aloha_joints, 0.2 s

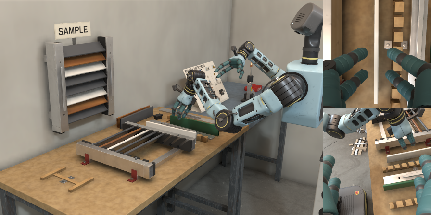R joints 44 47 -16 104 113 -87 56, 468 -151 322, 5 88 -48, 98 -13 -13, 112, tips 19 -66 131, 19 66 131, -19 66 131, -19 -66 131. L joints 47 -1 -28 79 10 -101 118, 616 82 133, 40 0 -92, 1 -100 0, 25, tips 19 21 130, 19 -21 131, -19 -21 131, -19 21 131. Torso joints 699. Base. Camera -268 1553 694, 53 -79 -29, -83 -56 1
[0.828, -0.010, -0.484, 1.386, 0.181, -1.759, 2.066, 0.23, 0.019, 0.021, 0.130, 0.019, -0.021, 0.131, -0.019, -0.021, 0.131, -0.019, 0.021, 0.131, 0.770, 0.828, -0.280, 1.809, 1.970, -1.520, 0.973, 1.00, 0.019, -0.066, 0.131, 0.019, 0.066, 0.131, -0.019, 0.066, 0.131, -0.019, -0.066, 0.131, 0.699, 0.000, 0.000, 0.000]

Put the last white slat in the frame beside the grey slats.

[0.821, -0.010, -0.486, 1.349, 0.178, -1.716, 2.060, 0.23, 0.019, 0.021, 0.130, 0.019, -0.021, 0.131, -0.019, -0.021, 0.131, -0.019, 0.021, 0.131, 0.771, 0.828, -0.281, 1.809, 1.970, -1.520, 0.973, 1.00, 0.019, -0.066, 0.131, 0.019, 0.066, 0.131, -0.019, 0.066, 0.131, -0.019, -0.066, 0.131, 0.699, 0.000, 0.000, 0.000]
